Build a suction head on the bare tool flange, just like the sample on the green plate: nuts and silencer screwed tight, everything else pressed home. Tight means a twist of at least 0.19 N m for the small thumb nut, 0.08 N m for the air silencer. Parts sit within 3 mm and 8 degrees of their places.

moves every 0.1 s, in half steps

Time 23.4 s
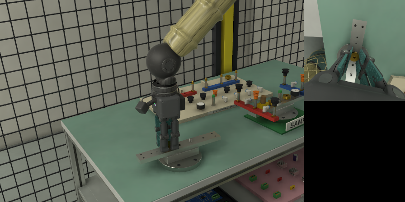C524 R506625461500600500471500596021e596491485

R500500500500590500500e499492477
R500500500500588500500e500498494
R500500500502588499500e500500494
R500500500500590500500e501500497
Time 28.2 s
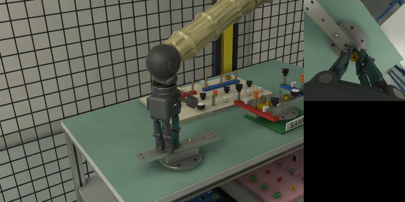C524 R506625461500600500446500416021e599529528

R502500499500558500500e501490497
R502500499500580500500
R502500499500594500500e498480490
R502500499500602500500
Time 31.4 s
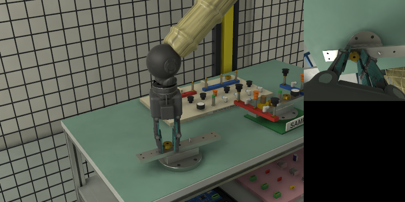C524 R506625461500600500599500516030e596497498

R500500500500396500500e502532549
R500502500502396499500
R500502500502396499500e501534542
R500500500500396500500
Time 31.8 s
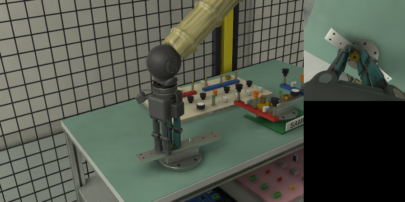C524 R506626461500600501565500576030e597504508

R501500502500398500500e503534542
R500500500500396500500
R499500498502396499500e502536533
R499500498502396499500
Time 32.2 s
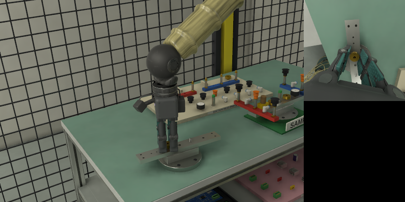C524 R506625461500600500483500598030e597511516

R500502500500396500500
R500500500500396500500e504532526
R502500499500396500500
R500500500502396499500e502532521
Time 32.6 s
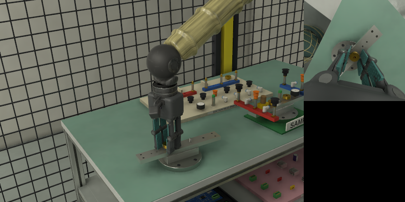C524 R506626461500600500424500565030e598518521

R499500498502396499500
R501502497500396500500e503528518
R500500500500398500500
R501500502500408500500e501526514
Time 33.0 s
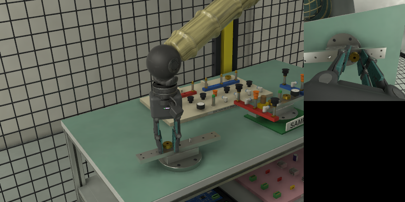C524 R506625461500600500401500483030e598524525

R500498500500422500500
R501500497500442500500
R502500499500462500470e500510504
R500500500500480500500
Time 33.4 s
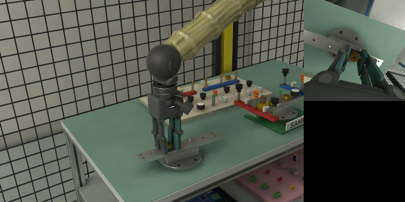C524 R506626461500600499415500447024e598527527

R500500500500492500500
hold
hold
hold
hold
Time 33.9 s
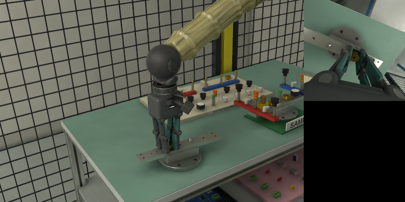C524 R506626461500600499416500446020e598527527

R500500500500528500500
R500500500500558500500e500488494
R500500500500580500500
R500500500500596500500e498480488
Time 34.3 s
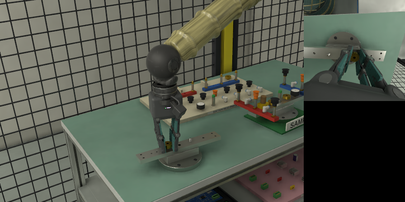C524 R506626461500600499402500480020e598524525

R500500500500602500500
R500500500500604500500e498474484
R500500500500606500500
R500500500500606500500e500472483
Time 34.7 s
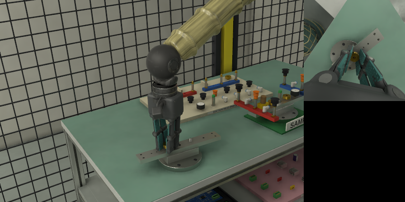C524 R506626461500600500423500564020e598519522

R500500500500604500500
R500500500500604500500e498472479
R500500500500604500500
R500500500500604500500e498468473
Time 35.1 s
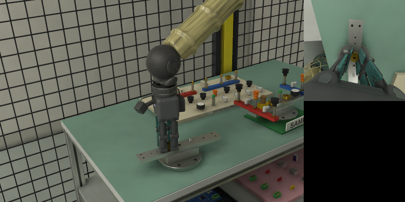C524 R506626461500600500491500600020e597512517

R500498500500604500500
R500498500500606500500e499468470
R500498500501604502500
R500498500501604502500e498466462
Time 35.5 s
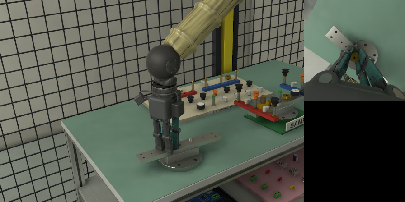C524 R506626461500600500565500576020e597505510

R500498500500606500500
R500498500500604500500e499468458
R500498500501604502500
R500498500501602502500e498468451
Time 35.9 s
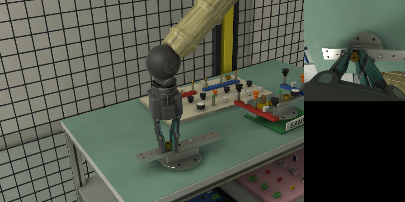C524 R506626461500600500600500508020e596499500

R500498500501592502500
R500498500501576502500
R500498500501556502500
R500498500501536502514e500490483
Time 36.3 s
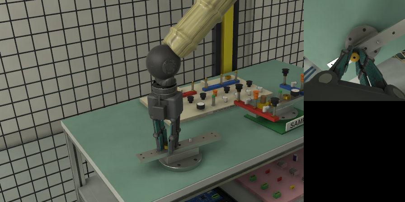C524 R506626461500600500592500460020e596494492

R500498500500518500510
R500498500500502500500
R500500500501474502500
R500500500503444501500
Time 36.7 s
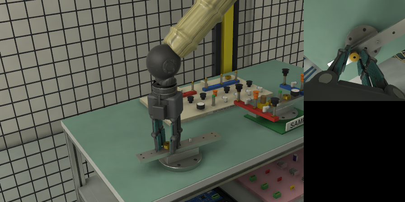C524 R506626461500600500594500466030e596494492

R500500500502418499500e501522542
R500500500500404500500
R501502502500398500500e503532552
R499500498500396500500
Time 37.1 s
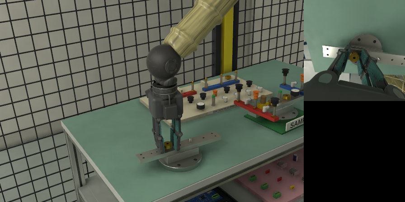C524 R506626461500600500593500537030e596499502

R501500497502396499500e501536547
R500498500502396499500
R500502500499396498500
R500500500499396498500e504534537
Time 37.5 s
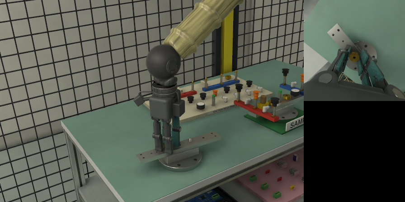C524 R506626461500600500539500592030e597506511

R500500500500396500500
R502500499500396500500e502536533
R501500497500396500500
R500502500500396500500e502534527
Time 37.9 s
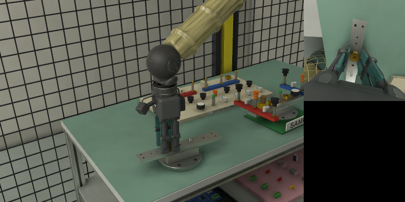C524 R506626461500600500462500593030e597514518

R500500500500396500500
R500500500500396500500e502530521
R500500500501396502500e502530521
R501502497502396499500
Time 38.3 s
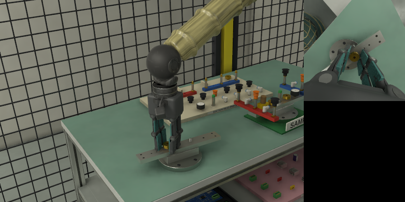C524 R506626461500600500408500538030e598520523

R499500498502396499500e501528514
R499500498500398500500
R501500502500410500500e504524516
R502500499500424500500
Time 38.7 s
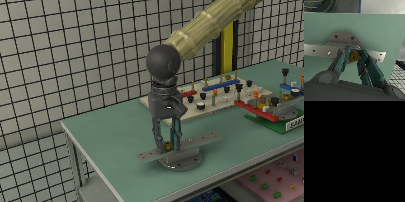C524 R506626461500600500405500468030e598526526

R501500497500444500500
R499498498500464500470
R500500500500482500500
R500500500500492500500
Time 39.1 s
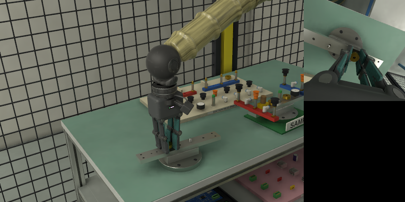C524 R506626461500600500416500446021e598527526

hold
hold
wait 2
R500500500500528500500e501502502
R500500500500558500500
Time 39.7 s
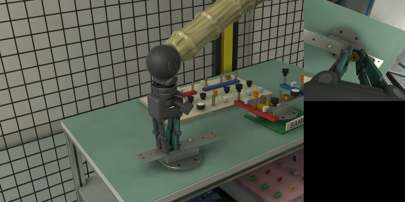C524 R506626461500600500412500453020e598527526

R500500500500582500500e499484492
R500500500500596500500
R500500500500602500500e499474487
R500500500500604500500
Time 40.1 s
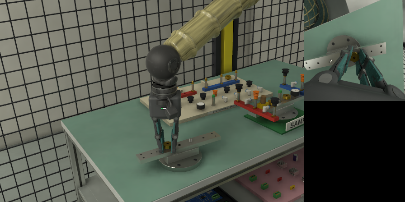C524 R506626461500600500402500520020e598523524

R500500500501604502500e498474484
R500500500501606502500
R500500500501606502500e499470481
R500500500501604502500
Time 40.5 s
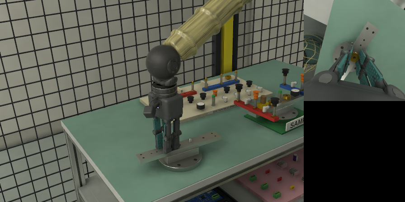C524 R506626461500600500445500584020e597517520

R500500500500604500500e499468477
R500500500500604500500
R500500500501606502500e500466472
R500500500501606502500
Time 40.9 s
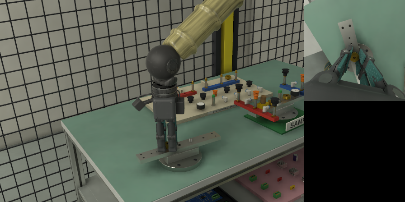C524 R506626461500600500521500598020e597510514

R500500500500604500500e497468465
R500500500500604500500
R500498500500604500500e498468462
R500498500500604500500
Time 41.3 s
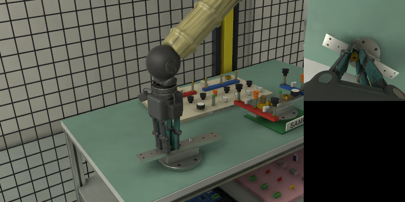C524 R506626461500600500585500553020e596503506

R500498500500604500500e498468456
R500498500501602502500
R500498500501592502500e500472455
R500498500501576502500
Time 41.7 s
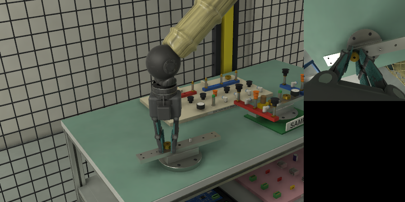C524 R506626461500600500599500489020e596496497

R500498500501554502500
R500498500500536500515
R500498500500520500510
R500498500501504502500
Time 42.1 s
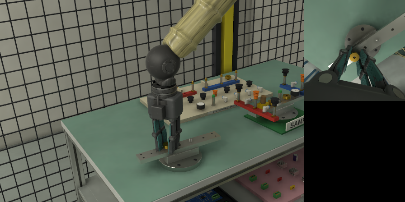C524 R506626461501600500588499453025e596494492

R500500500501474502500e499506515
R500500500502444499500
R500500500502418499500e500524543
R500500500500402500500
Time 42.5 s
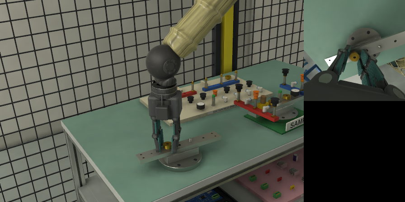C524 R506626461500600501599500488030e596497497

R500500500500396500500e503532552
R500500500500396500500
R500502500500396500500e502534544
R502502499502396499500
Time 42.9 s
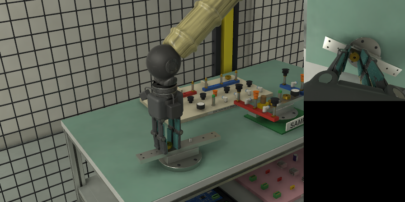C524 R506626461500600500584500554030e597504507

R500500500502396499500e502534538
R501500497500396500500
R500500500500396500500e503536535
R500500500500396500500
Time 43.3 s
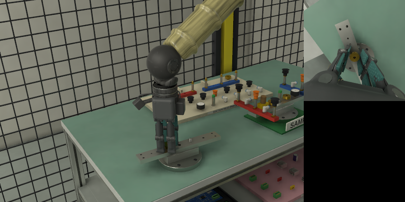C524 R506626461500600500511500599030e597511515

R500500500502396499500e503534529
R500500500502396499500
R500502500500396500500e502530523
R500500500500396500500e502532523
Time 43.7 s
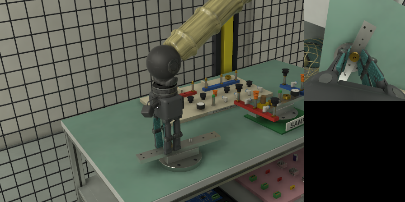C524 R506626461500600500445500584030e598518521

R502500499500396500500
R502500499500396500500e499528515
R499500498502396499500e502530516
R500502500502400499500
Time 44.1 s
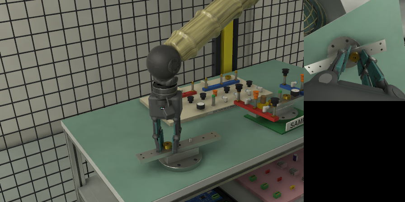C524 R506626461500600500402500520030e598524525

R500500500500410500500e502520512
R501500497500424500500
R502500499500444500500
R500498500500464500470e503510507
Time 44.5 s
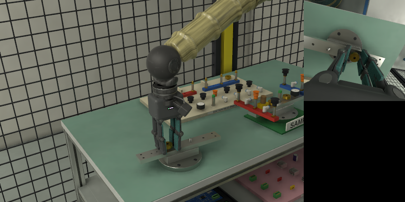C524 R506626461500600500411500454030e598527526

R500498500500482500500
R500500500500492500500
hold
hold
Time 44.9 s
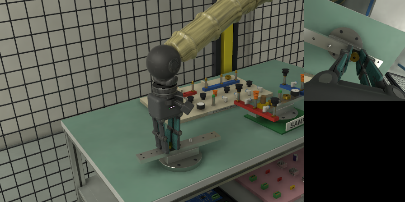C524 R506626461500600500416500446022e598528527

hold
hold
R500500500500528500500
R500500500500558500500
R500500500500580500500e499484492
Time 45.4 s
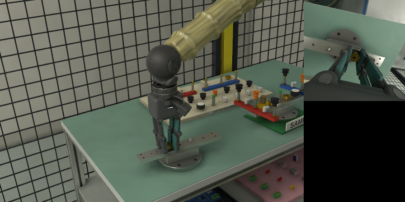C524 R506626461500600500406500465022e598526526

R500500500500596500500
R500500500500604500500e500478489
R500500500500604500500
R500500500500604500500e499476486
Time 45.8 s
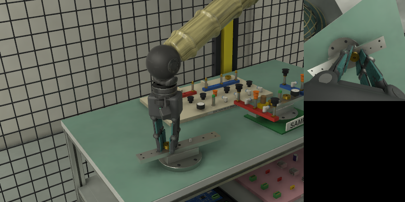C524 R506626461500600500408500539022e598522523

R500500500500604500500
R500500500500604500500e499470481
R500500500501604502500
R500500500501604502500e498470477
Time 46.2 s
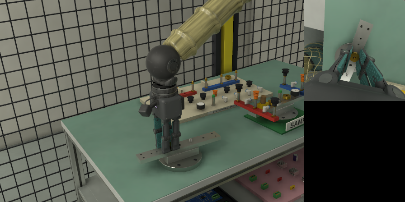C524 R506626461500600500463500593022e597515519

R502500499500604500500
R502500499500604500500e498468473
R502500499500604500500
R502500499501604502500e498466467
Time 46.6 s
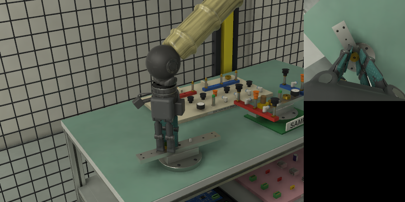C524 R506626461500600500540500592022e597509513

R502500499501604502500
R502500499500604500500e498468462
R500500500500604500500
R500500500500606500500e498468456
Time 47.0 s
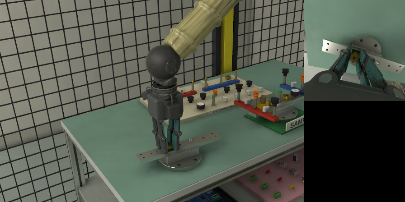C524 R506626461500600500589500545022e596502505

R500500500500602500500
R500500500501590502500e499474458
R499500498501576502500
R500500500501556502500
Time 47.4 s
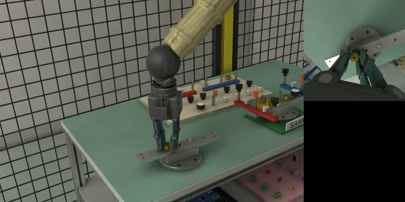C524 R506626461500600500595499469022e596496496

R500500500501536502514
R500500500500520500508
R500500500500502500500
R499498498501474502500
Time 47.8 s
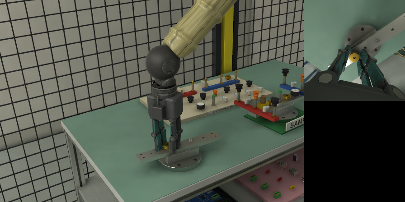C524 R506626461501600500589499454030e596495493

R499498498501444502500e501514530
R500500500500418500500
R501502502500404500500e503530551
R500500500500398500500
